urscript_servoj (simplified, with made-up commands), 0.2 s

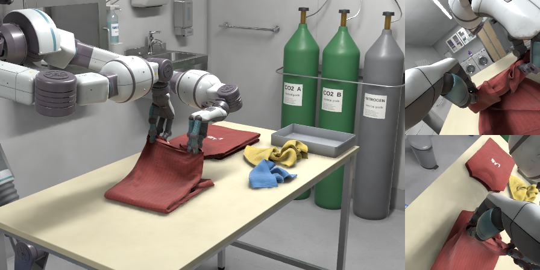R joints 104 -11 -90 83 79 -82 0, 508 354 148, 4 -47 -88, -5 88 -47, 0, tips 21 45 154, 30 67 155, 6 65 154. L joints 66 62 -44 82 136 -75 -86, 676 358 145, 3 -50 -87, -5 87 -50, 0, tips 21 -41 154, 30 -62 155, 6 -62 156. Torso joints 471. Base. Camera 1805 -1142 764, -56 77 -29, 81 59 0
right: servoj([1.8198, -0.1890, -1.5642, 1.4499, 1.3868, -1.4313, 0.0046])
right: rq_move(254)
right: set_thumb([0.021, 0.045, 0.154])
right: set_index([0.030, 0.067, 0.155])
right: set_middle([0.006, 0.065, 0.154])
left: servoj([1.1467, 1.0866, -0.7757, 1.4294, 2.3802, -1.3154, -1.5071])
left: rq_move(254)
left: set_thumb([0.021, -0.041, 0.154])
left: set_index([0.030, -0.062, 0.155])
left: set_middle([0.006, -0.062, 0.156])
set_torso([0.471])
set_base([0.000, 0.000, 0.0000])

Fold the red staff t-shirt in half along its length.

right: servoj([1.8138, -0.2131, -1.5772, 1.4168, 1.3855, -1.4402, -0.0023])
right: rq_move(255)
right: set_thumb([0.023, 0.062, 0.148])
right: set_index([0.029, 0.056, 0.151])
right: set_middle([0.006, 0.061, 0.152])
left: servoj([1.1320, 1.0777, -0.7682, 1.4023, 2.3930, -1.3287, -1.5343])
left: rq_move(255)
left: set_thumb([0.023, -0.059, 0.149])
left: set_index([0.029, -0.051, 0.151])
left: set_middle([0.007, -0.056, 0.152])
set_base([0.000, 0.000, -0.0002])
